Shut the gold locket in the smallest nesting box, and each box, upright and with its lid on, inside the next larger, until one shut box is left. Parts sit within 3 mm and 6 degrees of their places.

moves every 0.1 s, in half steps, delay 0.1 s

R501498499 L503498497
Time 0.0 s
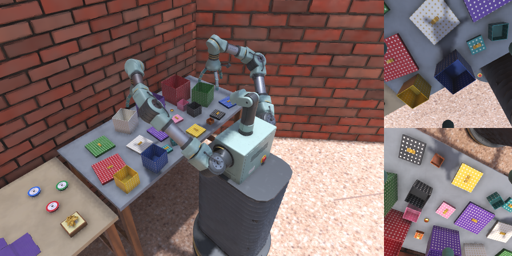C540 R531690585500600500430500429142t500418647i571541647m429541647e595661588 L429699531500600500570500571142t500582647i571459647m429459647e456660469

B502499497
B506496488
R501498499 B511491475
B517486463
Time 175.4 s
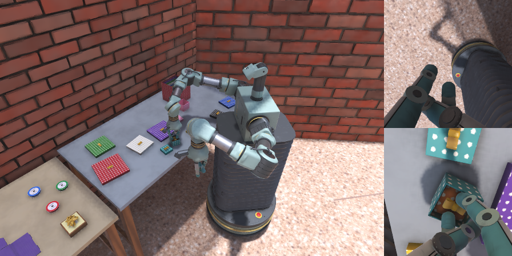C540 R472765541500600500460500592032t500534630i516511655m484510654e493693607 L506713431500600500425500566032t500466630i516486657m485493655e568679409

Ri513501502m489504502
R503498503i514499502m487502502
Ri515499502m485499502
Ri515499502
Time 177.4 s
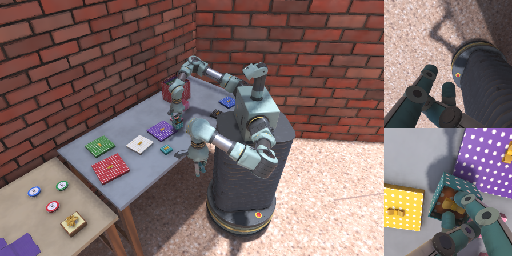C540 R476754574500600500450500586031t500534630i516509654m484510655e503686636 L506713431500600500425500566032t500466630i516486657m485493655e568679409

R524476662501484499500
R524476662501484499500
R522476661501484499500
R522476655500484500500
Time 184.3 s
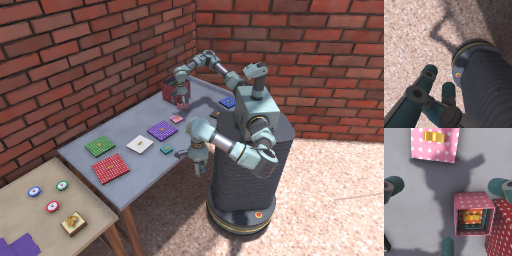C540 R480754618500600503477497597101t500438646i549528646m450528647e528690668 L506713431500600500425500566032t500466630i516486657m485493655e568679409

R479510390499590501500t500508500i489494496m511494496
R479510390499590501500t500509500i490494492m510494492
R479512390499590501500t500509500i489493487m511494488
R478512392497592503500t500510499i490494490m511494490e436512419
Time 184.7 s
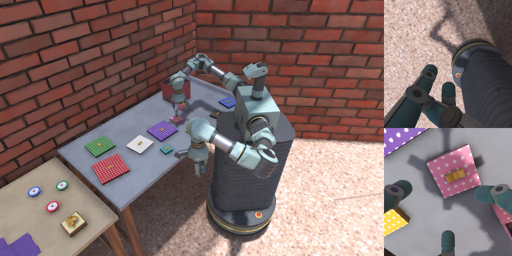C540 R476756599501600502529497596073t500447646i535521643m465521643e515691656 L506713431500600500425500566032t500466630i516486657m485493655e568679409

R479512390497592503500t500512493i491495494m510494494
R479510390499590501500t500512489i497498498m503498497
R481512392499590501500t500512488i496498499m503498499
R479512393499590501500t500511493
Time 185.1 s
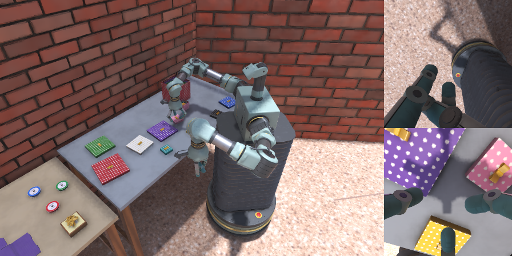C540 R472758580501600501574498567047t500462640i525514633m476514633e504693641 L506713431500600500425500566032t500466630i516486657m485493655e568679409

R479512393499590501500i499500500m501500500
R478512392499590501500t500500503i494496497m506496497
R478510392499590501500t500494503i500499500m501500500
R479512393499590501500t500499498
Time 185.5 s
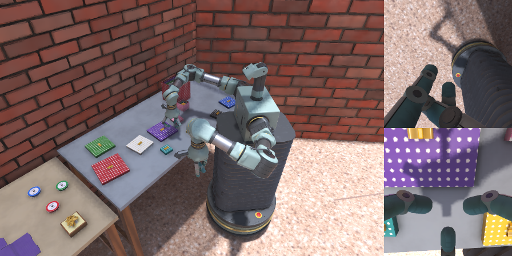C540 R468761561501600500598499521037t500472634i522513632m478513632e496697625 L506713431500600500425500566032t500466630i516486657m485493655e568679409

R479510393500590503500t500505496i501501501m499501501
R481512395500588503500i501501501m499500501
R481510397500586503500t500503499
R483510407499578501500m499500500
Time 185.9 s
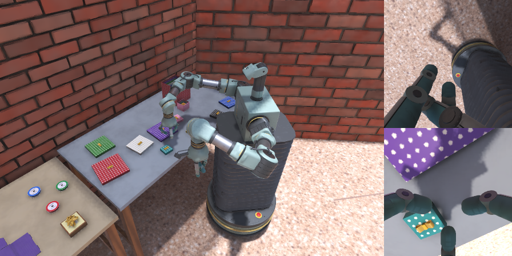C540 R464763542500600500595500468035t500473632i522513632m478513632e492701607 L506713431500600500425500566032t500466630i516486657m485493655e568679409

R485508423500566500500
R490506441500550500500
R494502459499536501500
R498500476499522501500
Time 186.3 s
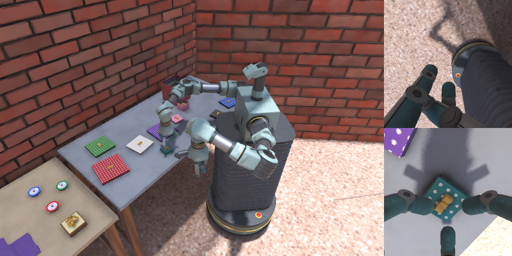C540 R461765527501600501574500433036t500474632i522513633m478513632e491704591 L506714431500600500425500566032t500466630i516486657m485493655e568679409

hold
hold
R501498501
hold
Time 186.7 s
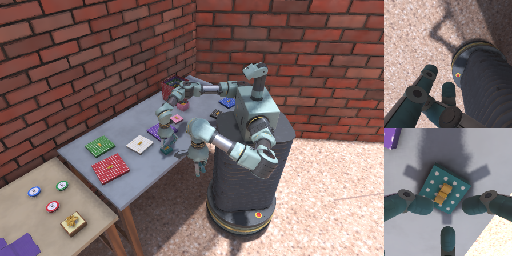C540 R460765524500600500567500426036t500474632i522513633m477513632e492705588 L506713431500600500425500566032t500466630i516486657m485493655e568679409

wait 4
R503498506
hold
hold
hold
